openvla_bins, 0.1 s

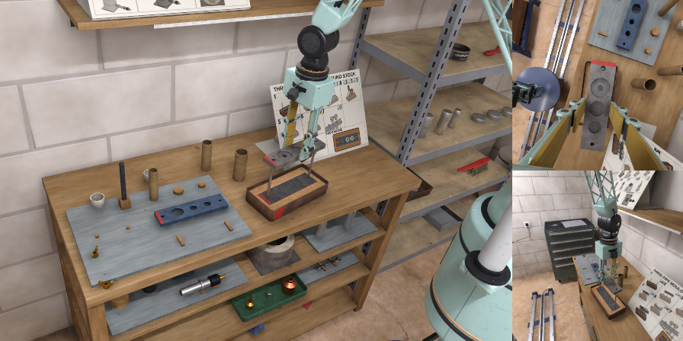R 123 -72 1376, -11 79 60, -65 -52 56, 57. Camera 947, 11 -80 -59

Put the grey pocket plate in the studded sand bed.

127 135 133 128 128 128 69
